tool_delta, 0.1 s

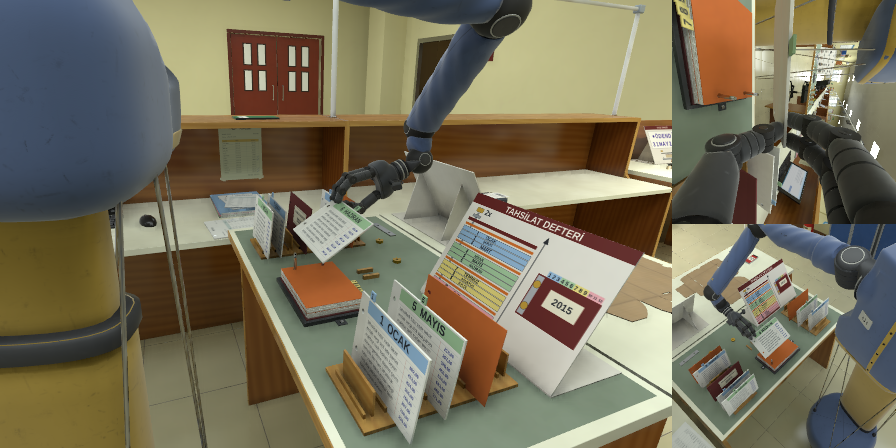R 21 313 1099, -86 38 -35, -34 -93 -16, 0, tips 0 -10 175, 15 10 177, -15 10 178. Base. Camera 1333, 1 33 94, 100 -3 0

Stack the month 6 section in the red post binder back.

R512470521482500501501t500522488i500483491m500481491 B500500500
